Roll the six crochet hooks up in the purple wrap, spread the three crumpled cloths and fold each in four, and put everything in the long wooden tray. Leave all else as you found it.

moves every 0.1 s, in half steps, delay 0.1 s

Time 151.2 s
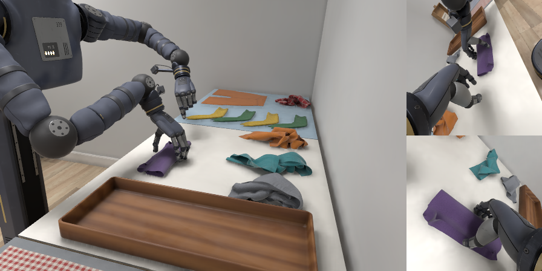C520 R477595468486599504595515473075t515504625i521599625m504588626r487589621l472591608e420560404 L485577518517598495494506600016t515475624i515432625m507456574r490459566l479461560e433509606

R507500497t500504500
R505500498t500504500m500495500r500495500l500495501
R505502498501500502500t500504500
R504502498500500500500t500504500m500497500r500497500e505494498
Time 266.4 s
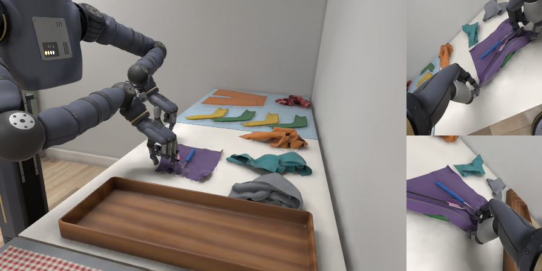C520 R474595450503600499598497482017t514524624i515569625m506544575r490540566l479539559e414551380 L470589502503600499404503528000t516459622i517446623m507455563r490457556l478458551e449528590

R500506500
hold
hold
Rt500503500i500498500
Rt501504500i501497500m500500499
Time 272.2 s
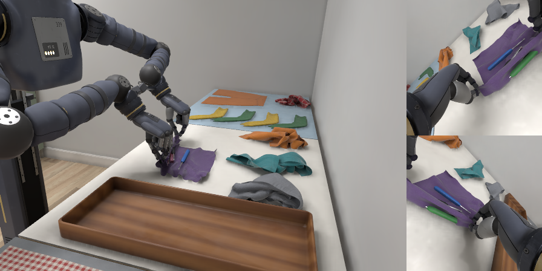C520 R474589445503600500599497490000t516541623i516555624m507545563r490543556l478542551e412548374 L483589496503600499404503528000t516459622i517446623m507455563r490457556l478458551e454529584

R511516495 L515514495e506500493
Le505496496
R502502499
hold
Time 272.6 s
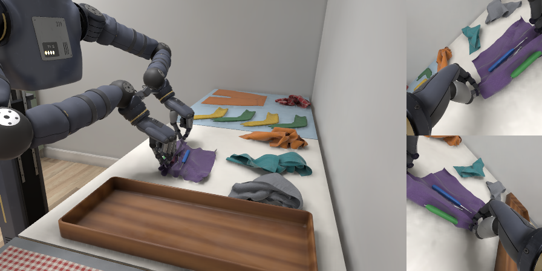C520 R475591445503600500599497490000t516541623i516555624m507545563r490543556l478542551e412548375 L485591496503600499404503528000t516459622i517446623m507455563r490457556l478458551e455529583

hold
L500500500
hold
hold
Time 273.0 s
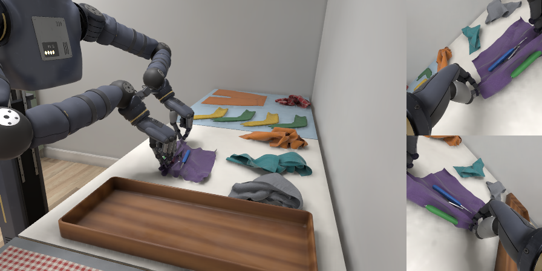C520 R475591445503600500599497490000t516541623i516555624m507545563r490543556l478542551e412548374 L485591496503600499404503528000t516459622i517446623m507455563r490457556l478458551e455529583

hold
hold
R504502498 L504504498
R505504498 L507508497
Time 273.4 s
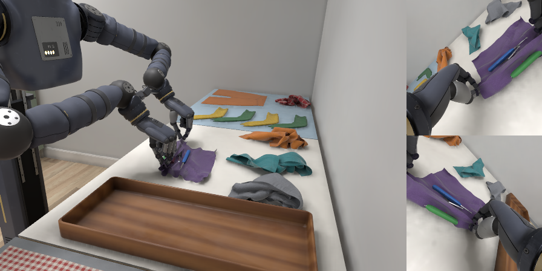C520 R476591444503600500599496490000t516541623i516555624m507545563r490543556l478542551e412548374 L485591496503600499404503528000t516459622i517446623m507455563r490457556l478458551e455529583

R508506499 L509508496
R508506499 L510508498
R507506497 L510508498
R507504497 L507508497
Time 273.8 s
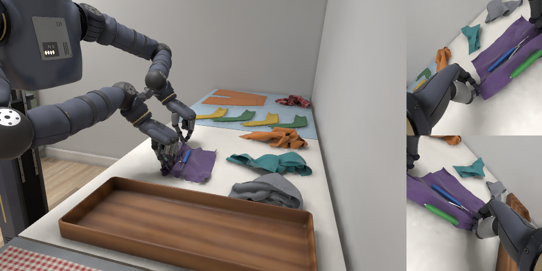C520 R477593444503600500599497490000t516541623i516555624m507545563r490543556l478542551e412548375 L487593495503600499404503528000t516459622i517446623m507455563r490457556l478458551e456530582

L505504498t500494498i500507498m500500502r500501502l500501501
Lt499503501i499498501m500502506r500501504l501502505
R500500500 Lt499510502i498492502m500501510r500504507l501503506
Lt499511502i498490502r500502508l501502507
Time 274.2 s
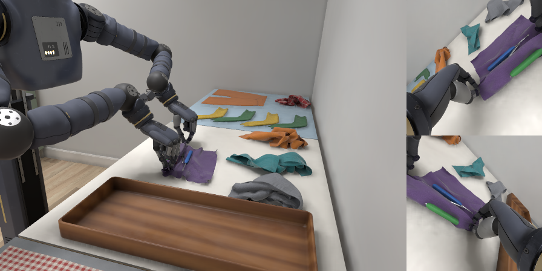C520 R478593444503600500599497490000t516541623i516555624m507545563r490543556l478542551e412548375 L488594495503600499404503528000t515462623i516444624m507457568r490459560l479460555e456530582

Li499492501m500500505l500501504
Lt500503500i500497500
Lm499500502l500500501
R500500500500496500500 Lr500500501
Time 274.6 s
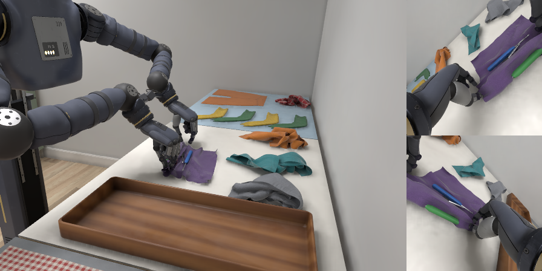C520 R478593444503600500599497490000t516541623i516555624m507545563r490543556l478542551e412548375 L488594495503600499404503528009t515470624i515437625m507456573r490460565l478461559e456530582

R500500500500484500500 L499490503
R500500500500472500500e496480476 L500480504
R500498500500466500500 L499478503
R500498500500464500500 L499480503
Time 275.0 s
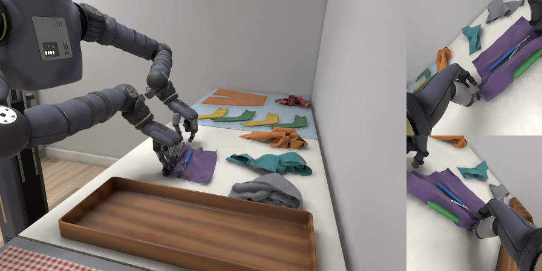C520 R478593444503600500600497508000t516541623i516555624m507545563r490543556l478542551e412545371 L488591495503600499404503528008t515469624i516436625m506456574r490460566l478461559e456529583

R500500500500466500500 L498482501
R499500498500466500500 L498484501
R500500500502464499500 L498488501499498498500
R500500500502464499500 L497492499t500501500
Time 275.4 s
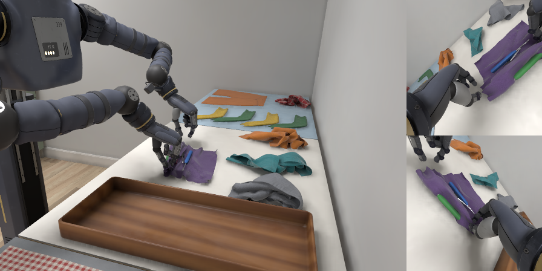C520 R478593444504600501594496534000t516541623i516555624m507545563r490543556l478542551e410540366 L488587496504600499404504528008t515469624i516436625m506456574r490460566l478461559e456528584

R500500500500466500500 L495494498499498498500
R499498498500466500500e507466486 L494492496499498498500
R500498500501464502500 L493492494499496498500
R500498500500464500500 L492494492
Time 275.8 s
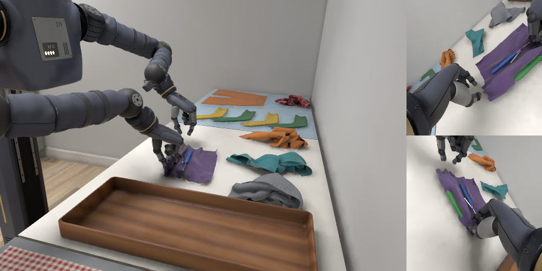C520 R478593444503600502581497558000t516541623i516555624m507545563r490543556l478542551e412533363 L486586495505600498404505526009t515470624i516436625m506456574r490460566l478461559e456528583

R500500500500466500500 L490496493499498498500
R500500500500466500500 L490496491499498498500
R500500500500464500500 L492498491
R500500500500464500500 L493498490501496497500i499499500
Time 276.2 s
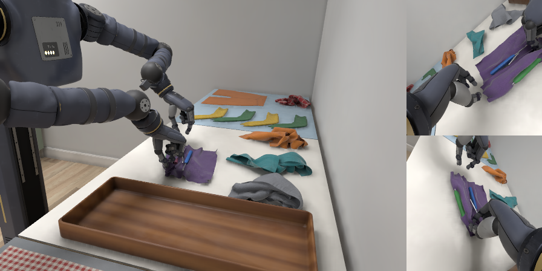C520 R478593444502600502566497575000t516541623i516555624m507545563r490543556l478542551e414528363 L485585493506600498403506524009t515470624i516436625m506456574r490460566l478461559e457530581

R500500500500466500500 L493498488501494497500
R500498500500468500500 L491500484499494498500
R500500500501480502500 L489500481499494498500e513512475
R500500500 L487500475500494496500t500501500e516514467
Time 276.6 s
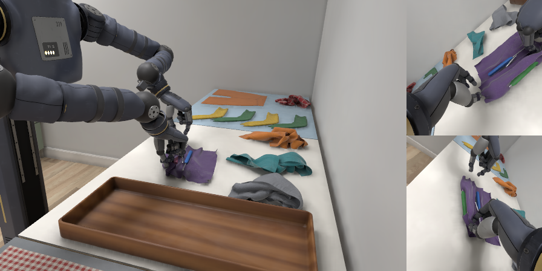C520 R478593444502600503546497589000t516541623i516555624m507545563r490543556l478542551e416526364 L483585490508600498402508520010t515470624i515436625m506456574r490460566l478461559e459532577

R499500498500498500500 L488500473500492496500
L486500469499492498500
L485502465499494498500
L486502463500494496500i500499500
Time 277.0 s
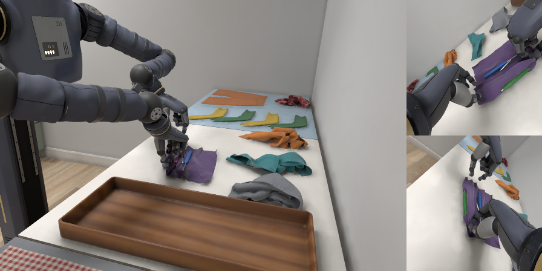C520 R478593444501600503544497590000t516541623i516555624m507545563r490543556l478542551e416526364 L480585484510599498402510515010t515471624i515436625m506456574r490460566l478461559e462537568

L485502461500492496500
L483502457499492498500e514522443
L483502455499494498500
L483500457501494497500
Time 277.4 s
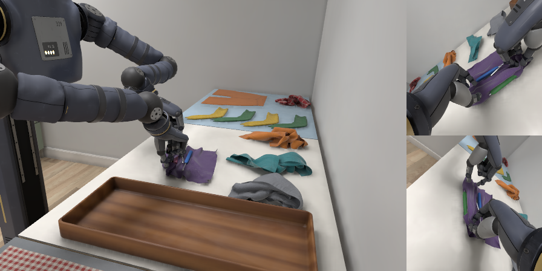C520 R478593444501600503544497590000t516541623i516555624m507545563r490543556l478542551e416526364 L476585474513599499401513509011t515471624i515435625m506456575r490460566l478461559e465543556

L489500474
L496500491
hold
hold
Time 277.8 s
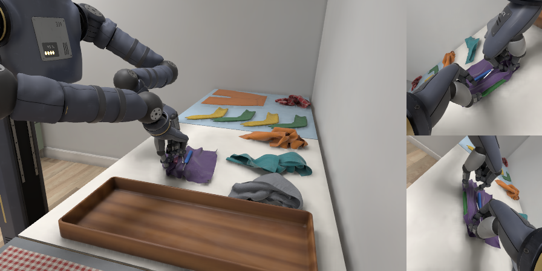C520 R478593444501600503544497590000t516541623i516555624m507545563r490543556l478542551e416526364 L475585470514599500401514508011t515471624i515435625m506456575r490460566l478461559e465545551

hold
R500500500 L485510496499496498500i500501500
L473520492498494496500t500496499i500503499m500500499r500500499
L472522491498492496500t500499500i500501500m500501500r499500500
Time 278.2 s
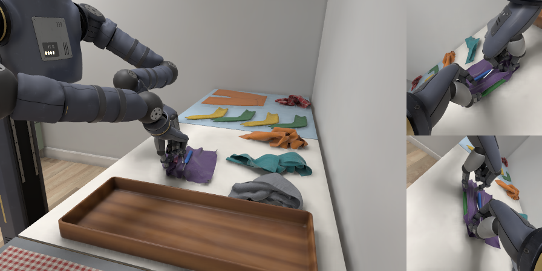C520 R478593444501600503544497590000t516541623i516555624m507545563r490543556l478542551e416526364 L473587470514599499401514506010t515471624i515436625m506456575r490460566l478461559e464547549

L479520492501492497500t500496499i500504499m500500499r500500499
L485518496501492497500t500500501i500500501m501500500r500500501
L492514497499494498500t500497499i500503499m500500499r501500500
L501510497499496498500t500501501i500499501m500500501
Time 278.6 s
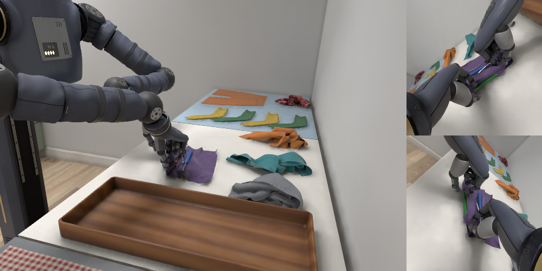C520 R478593444501600503544497589000t516541623i516555624m507545563r490543556l478542551e416526364 L469591468517599500401517500007t515468624i516438625m506456574r490460566l478461559e462551545

L508508499
L515506500e506492504
L518504501r499500500
L516502502
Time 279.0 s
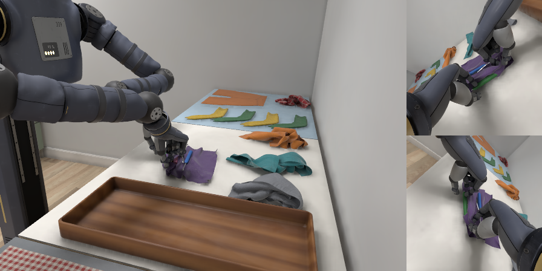C520 R478593444501600503544497590000t516541623i516555624m507545563r490543556l478542551e416526364 L472593468518598500402518499007t515469625i516438626m506456575r490460566l479461559e462550545

L513502501
L511502500
L507502501i499499500
L504504500
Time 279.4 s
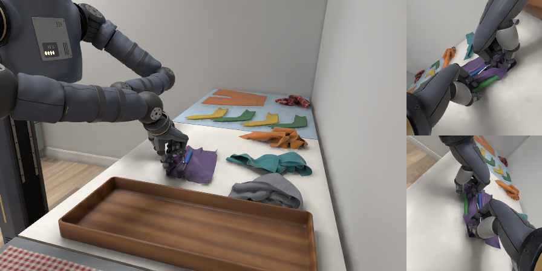C520 R478593444501600503544497590000t516541623i516555624m507545563r490543556l478542551e416526364 L474593468517598500402517499007t515469625i516438626m506456575r490460566l478461559e463550546

L500508500i499498500
L498510501
L498510501
Li499497500
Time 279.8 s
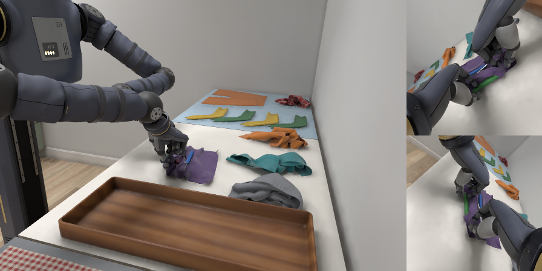C520 R478593444501600503544497590000t516541623i516555624m507545563r490543556l478542551e416526364 L474594468518598500402518499007t515469625i515439625m506456575r490460566l478461559e462550546

hold
hold
Li499496501
hold
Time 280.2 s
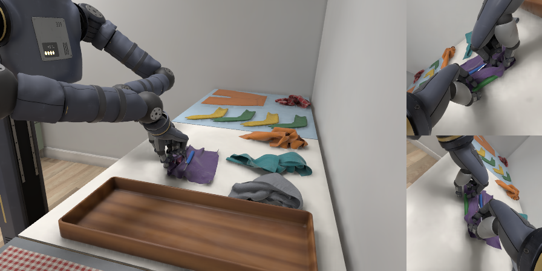C520 R478593444501600503544497590000t516541623i516555624m507545563r490543556l478542551e416526364 L474595468518598500402518499007t515469625i515438625m506456575r490460566l478461559e462550546

hold
hold
Li499497501
hold
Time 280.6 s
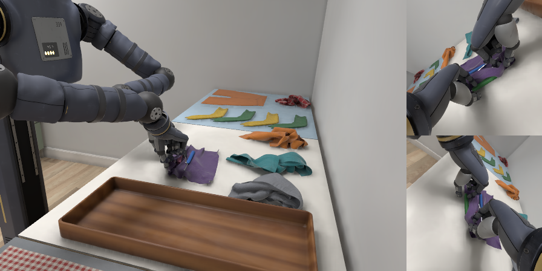C520 R478593444501600503544497590000t516541623i516555624m507545563r490543556l478542551e416526364 L474595468518598500402518499008t515469625i515437625m506456575r490460566l478461559e462550546

hold
hold
hold
L501504502
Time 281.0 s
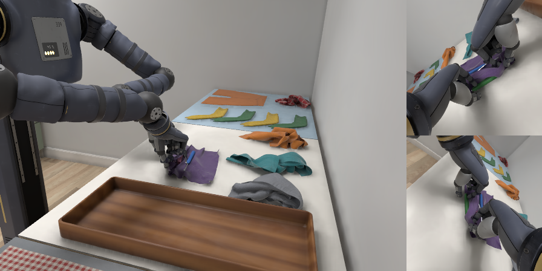C520 R478593444501600503544497590000t516541623i516555624m507545563r490543556l478542551e416526364 L474595468518598500402518499008t515469625i515437625m506456575r490460566l478461559e462550546

R499500498 L501504506
R500500496 L500504511
R499500494 L501502513
R499498494 L499502513
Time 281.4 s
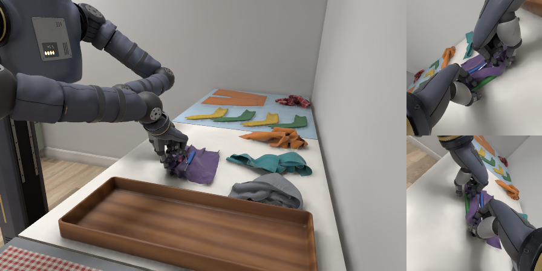C520 R478593443501600503544497589000t516541623i516555624m507545563r490543556l478542551e416526363 L474595469518598500402518499008t515469625i515436626m506456575r490460566l478461559e462550548

R499498494 L499502512
R499500494 L499502512
R499500492 L499504513i499499500
R499500492 L499502513
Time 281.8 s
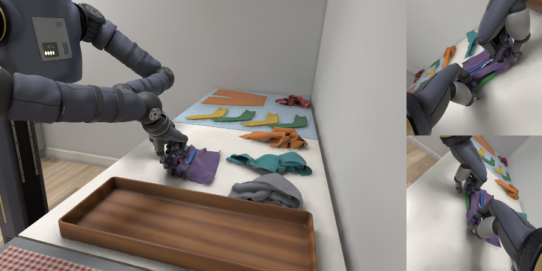C520 R478593442501600503544497589000t516541623i516556624m507545563r490543556l478542551e415526362 L474595472518598500402518499008t515469625i515436626m506456575r490460566l478461559e462550550

R499498494 L499502513
R499498494 L501502513
R499500492 L500502511
R499500492 L500502511
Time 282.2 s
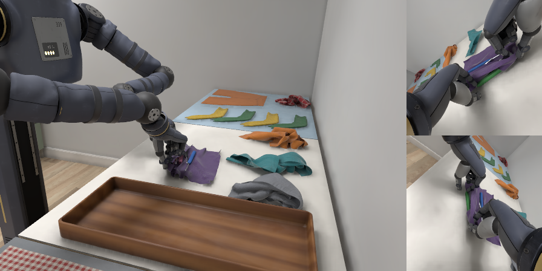C520 R477592441501600503544497590000t516541623i516556624m507545563r490543556l478542551e414526362 L474595474518598500402518499008t515469625i515437625m506456575r490460566l478461559e461550552

hold
hold
R500500500
Li499500500
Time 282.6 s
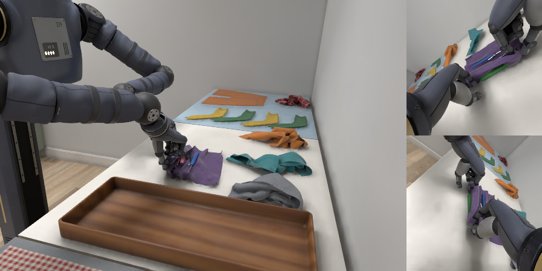C520 R477592440501600503545497589000t516541623i516555624m507545563r490543556l478542551e414526361 L474595475517598500402517499008t515469625i515436626m506456575r490460566l478461559e461549553

R500498500 L500498500e505492498
R502492499 L499494498501502502500
R502486499 L498490495501504502500i500500499
R502482499e503486497 L497490493501504502500i500500499
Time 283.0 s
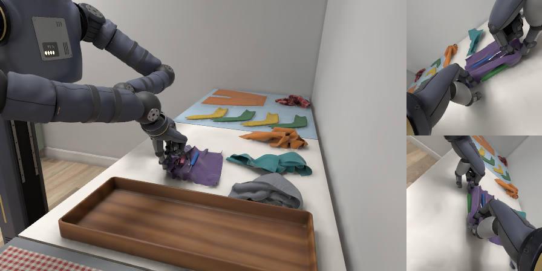C520 R478591440501600503544497590000t516541623i516555624m507545563r490543556l478542551e414525361 L474595475517599500401517500008t515469625i515437626m506456575r490460566l478461559e462548553

R504480498e503484497 L498490495501504502500t500501500i500499500
R504480500 L498488495499506503500i500499501
R503482501 L498488495
R503482501 L498488495500504500500
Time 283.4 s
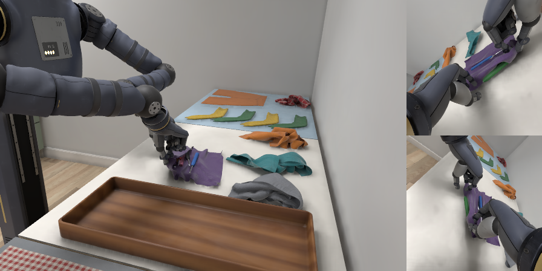C520 R478587440501600503544497590000t516541623i516555624m507545563r490543556l478542551e414522361 L473592473515599499401515504009t515470625i515436626m506456575r490460566l478461559e463547553

R502480499 L497488493501504502500
R502482499 L497488493501504502500
R504484498 L498490495499504503500
R502490499 L498494496
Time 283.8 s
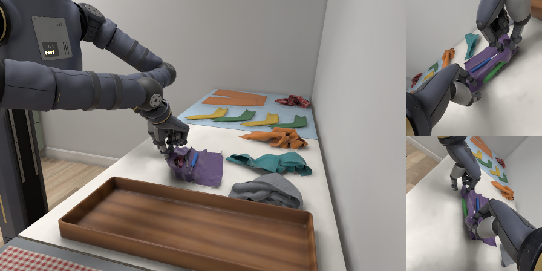C520 R479583440501600503544497590000t516541623i516555624m507545563r490543556l478542551e415521360 L472590472514599499401514507009t515470625i515436626m506456575r490460566l478461559e463546552

L499498498500502500500
hold
L500500500
R500498500502498499500 L499500498t500501500i500499500
